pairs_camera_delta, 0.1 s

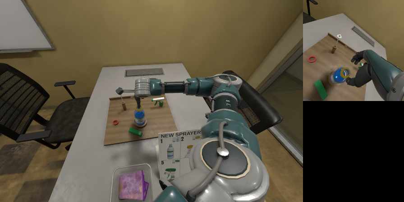R -81 7 659, -8 69 72, -16 -72 68, 54, tips 15 10 124, 24 79 125, 6 79 125, -10 41 63, -22 40 56. Base. Head -39 47. Camera 735, 0 -68 -73

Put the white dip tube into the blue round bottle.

position x=+0 y=-3 z=-4 rotation rx=-0.1 ry=+0.0 rz=-0.1 grip=-3 thumb thumb_x=+0 thumb_y=+4 thumb_z=+0 index index_x=+0 index_y=-1 index_z=+0 middle middle_x=+0 middle_y=+0 middle_z=+0 ring ring_x=+0 ring_y=+0 ring_z=+1 little little_x=+0 little_y=+0 little_z=+2 | base forward=+0 left=+0 turn_left=+0.0
